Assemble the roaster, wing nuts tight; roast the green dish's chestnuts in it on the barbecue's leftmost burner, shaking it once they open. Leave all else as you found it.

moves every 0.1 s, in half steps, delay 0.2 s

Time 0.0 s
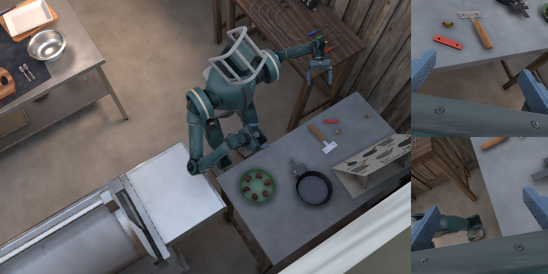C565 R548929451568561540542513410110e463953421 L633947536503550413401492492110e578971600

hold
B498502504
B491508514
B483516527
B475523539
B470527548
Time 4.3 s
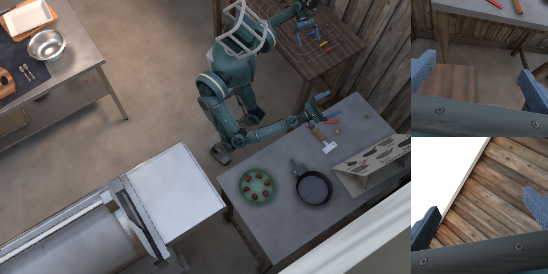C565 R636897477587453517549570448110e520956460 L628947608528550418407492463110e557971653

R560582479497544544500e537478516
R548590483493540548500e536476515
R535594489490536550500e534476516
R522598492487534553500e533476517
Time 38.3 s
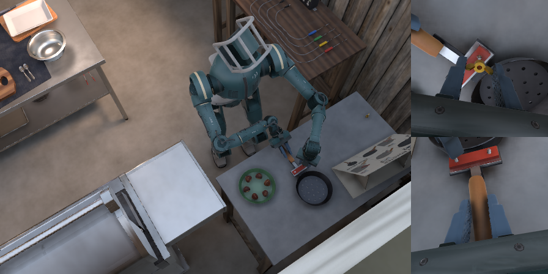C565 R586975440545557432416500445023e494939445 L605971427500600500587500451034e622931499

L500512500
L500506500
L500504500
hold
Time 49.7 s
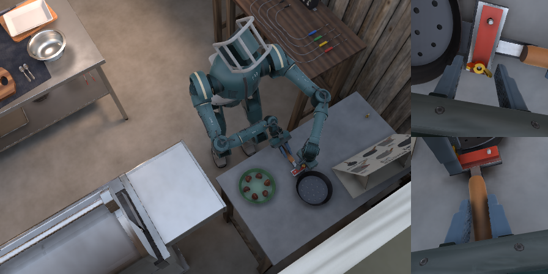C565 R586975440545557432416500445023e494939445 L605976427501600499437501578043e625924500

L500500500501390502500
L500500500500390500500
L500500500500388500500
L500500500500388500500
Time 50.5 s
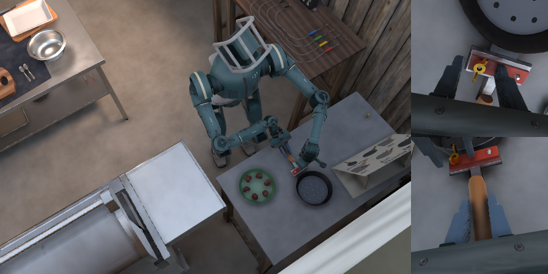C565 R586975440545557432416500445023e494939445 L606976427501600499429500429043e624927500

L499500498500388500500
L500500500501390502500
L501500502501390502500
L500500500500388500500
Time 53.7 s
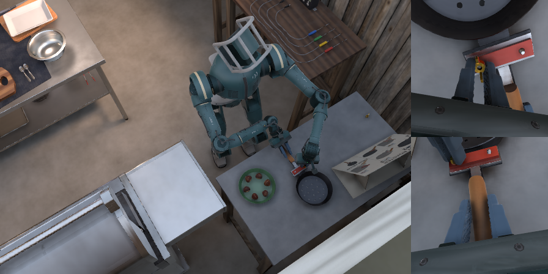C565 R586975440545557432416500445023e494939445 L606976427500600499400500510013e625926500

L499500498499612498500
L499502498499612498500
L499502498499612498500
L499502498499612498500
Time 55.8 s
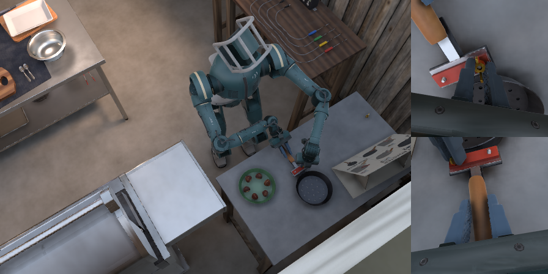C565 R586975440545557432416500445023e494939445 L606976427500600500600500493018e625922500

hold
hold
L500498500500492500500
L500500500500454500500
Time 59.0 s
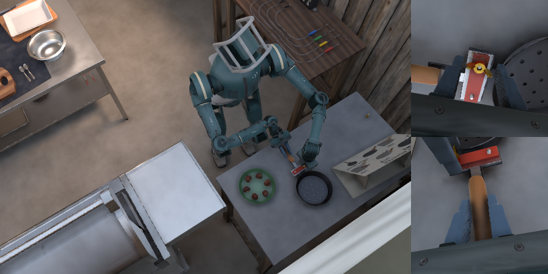C565 R586975440545557432416500445023e494939445 L606976427501600500563499422043e623931500

L500500500500478500500
hold
L500500500500500500460
L500500500500500500460
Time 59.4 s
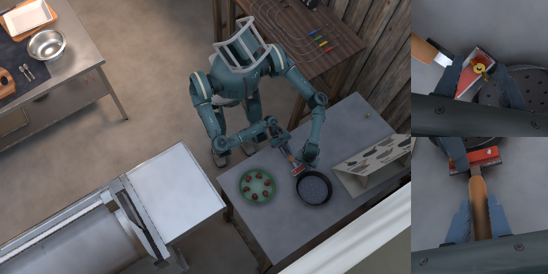C565 R586975440545557432416500445023e494939445 L606976427501600500588500452043e623932499

L500500500500500500460
hold
hold
hold
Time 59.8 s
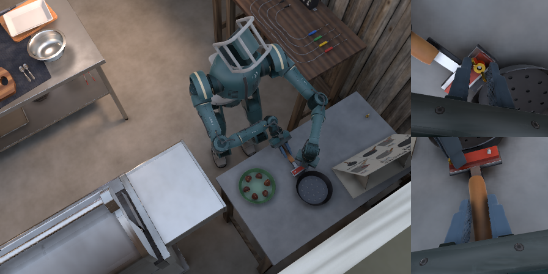C565 R586975440545557432416500445023e494939445 L606976427501600500588499452017e623932499

L500500500500508500500
L500500500500544500500
L500500500500584500500
L500500500500602500500
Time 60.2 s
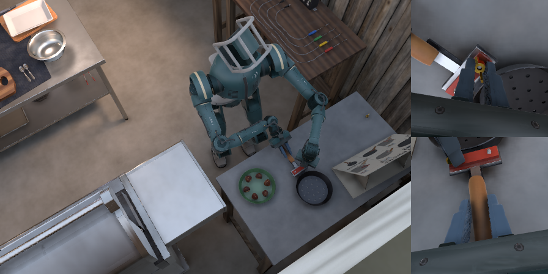C565 R586975440545557432416500445023e494939445 L606976427501600500585500447013e623932500

L500500500500604500500
L500500500499604498500
L500500500499606498500
L500500500499606498500
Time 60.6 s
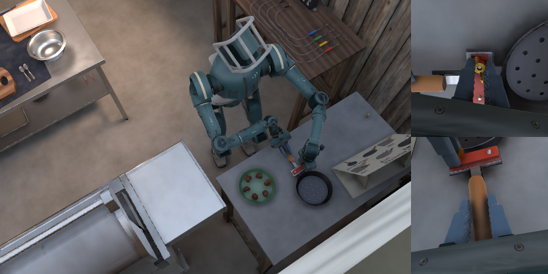C565 R586975440545557432416500445023e494939445 L605976427500600500526500403013e623930500

L500500500499606498500
L500500500499606498500
L500500500499606498500
L500500500499606498500
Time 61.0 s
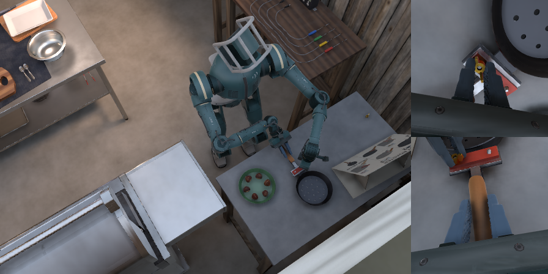C565 R586975440545557432416500445023e494939445 L606976427500600500449500414013e624928500

L500500500499606498500
L500500500499606498500
L500500500499606498500
L500500500499606498500
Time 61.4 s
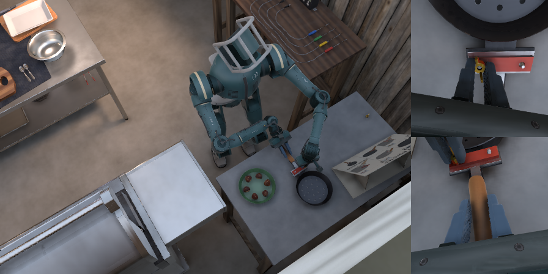C565 R586975441545557431416500445023e494939445 L606976427500600500403500475013e625926500

L500500500499606498500
L500500500499608498500
L500500500499608498500
L499500498499608498500
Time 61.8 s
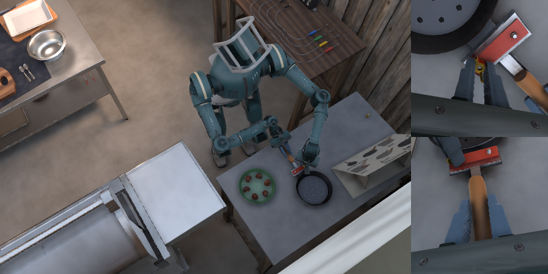C565 R586975441545557431416500445023e494939446 L606976427500600500414500551013e625925500

L499500498499608498500
L499500498499610498500
L500500500499610498500
L500500500500610500500
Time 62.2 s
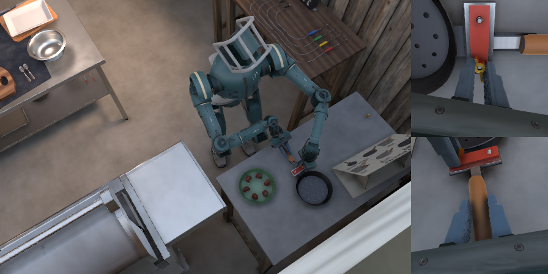C565 R586975441544557431416500446023e495939446 L606976427500600499474501597013e625924500

L500500500500610500500
L500500500499612498500
L498500501499612498500
L498500501499612498500
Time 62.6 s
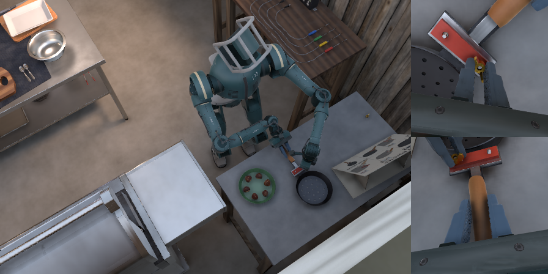C565 R586975441544557431416500446023e495939446 L606976427500600499550501587013e625923500

L498500501499612498500
R499500498 L498500501499614498500
L500500500499608498500
L500500500499572498500
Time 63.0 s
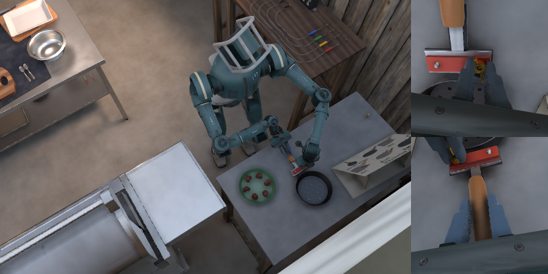C565 R586975441544557431416500446023e495939446 L606976427499600500596501526014e625922500

hold
L504500505502518499500
hold
hold
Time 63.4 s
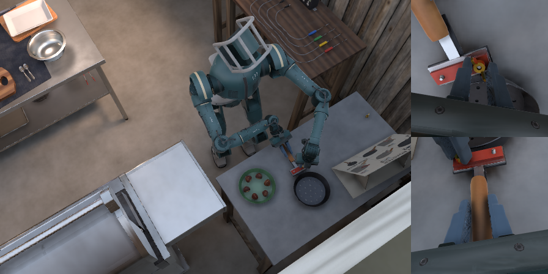C565 R587975441545558431416501446024e495940446 L605976427499600499600501491020e625922500

L504500505500514497521
hold
hold
hold
L503494500502498499500
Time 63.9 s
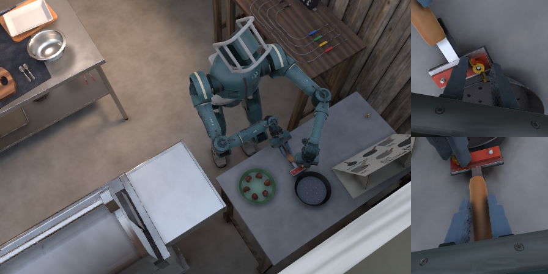C565 R586975440545558432416501446023e494939446 L605976427500600499599500488034e625922500

L506464501501464502500
L514438504501428502507
L541446518500412500500
L571472529500410500500
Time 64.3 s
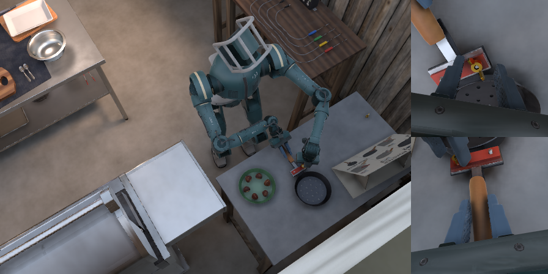C565 R586975440545558431416501446023e494939445 L606973427500600500600500497041e626920500

L593492537501410502500
L601500541500410503500
L603504542500410500500
L603504542500410500500
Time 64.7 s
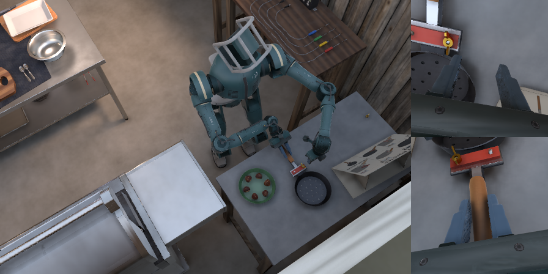C565 R586975440544558431416501446023e494939446 L619965433500600500580500560048e632917507

L601504543501410502500
L599504547501410502500
L595504551500410500500
L594506554500410500500
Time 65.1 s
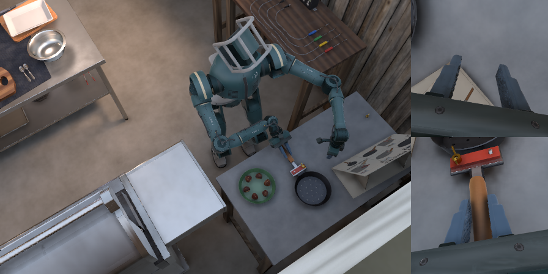C565 R586975440544558431416501446023e494939446 L642966442500600499524501597048e640918518

L590508558500410500500
L586508563500410500500
L582510567500410500500
L580512571500410500500
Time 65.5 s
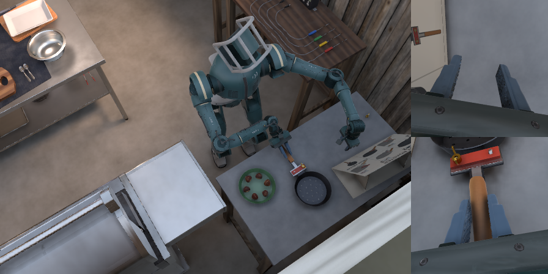C565 R586975440544558431416501446023e494939446 L662967454500600499458501591048e645918528

L578512575501410502500
L574512579501410502500
L569514583500410500500
L567516587500410500500
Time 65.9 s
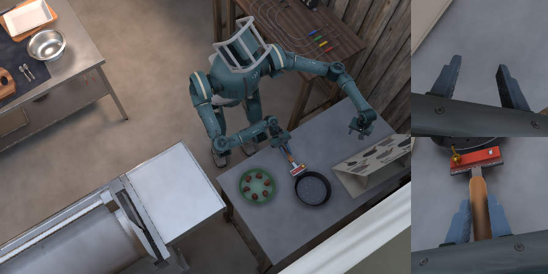C565 R586975440544558431416501446023e494939446 L679969470500600499410500544048e648919539

L567514587500410500500
L567516587501410502500
L567516587501410502500
L561514582502416499500
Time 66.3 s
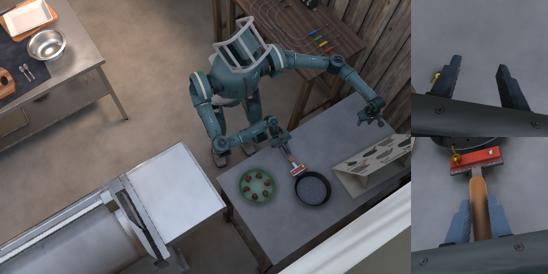C565 R586975440544558431416501446023e494939446 L694973489500600499403500477048e650920550

L537508550502448499500
L514502517500482500500
hold
L499500498
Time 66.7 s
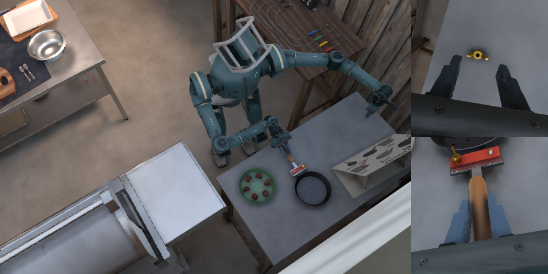C565 R586975440544558431416501446023e494939446 L706975505500600500431500428048e650920556

hold
L500506500
L497530500500498500500
L496552501500496500500
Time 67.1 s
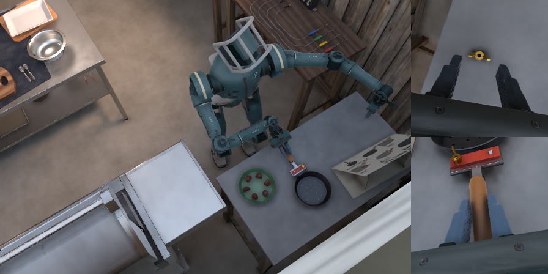C565 R586975440544558431416501446023e494939446 L706975505500600500431500427048e650920556

L497552503
L498540501
L500522500
hold
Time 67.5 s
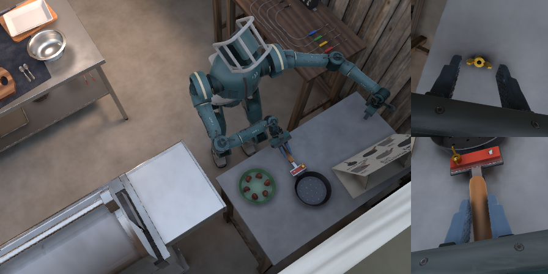C565 R586975440544558431416501446023e494939446 L705984505500600500432500426048e650923556

hold
L500500500500500500460
L500500500500500500460
L500500500500500500460
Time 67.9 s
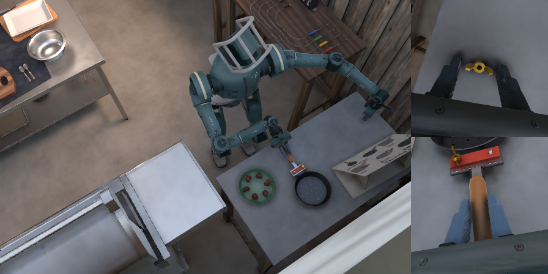C565 R586975440544558431416501446023e494939446 L705987505500600500432500426048e650923556

L500500500500500500464
hold
hold
hold
